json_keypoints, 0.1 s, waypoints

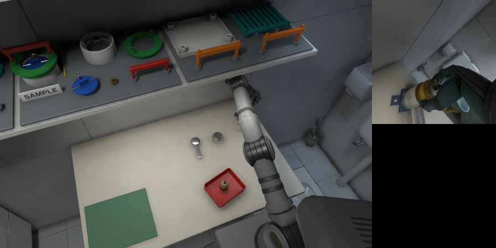R 628 -182 111, 0 0 -100, 10 -100 0, 46, tips 14 8 105, 18 68 105, 4 67 105. Base. Camera -10 374 1053, 54 -21 -81, -34 -94 1
{"arm": {"points": [628.1, -181.8, 230.9, 624.9, -148.7, 110.9, 631.2, -214.8, 110.9], "thumb": [13.7, 8.2, 104.7], "index": [18.0, 67.6, 105.3], "middle": [3.9, 67.0, 105.4]}, "base": [0.0, 0.0, 0.000]}

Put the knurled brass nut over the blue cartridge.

{"arm": {"points": [627.8, -181.3, 230.9, 609.3, -147.9, 110.9, 646.0, -214.7, 110.9], "thumb": [12.7, 5.0, 104.7], "index": [18.0, 73.7, 105.3], "middle": [3.9, 72.7, 105.4]}, "base": [0.2, -0.7, 0.000]}
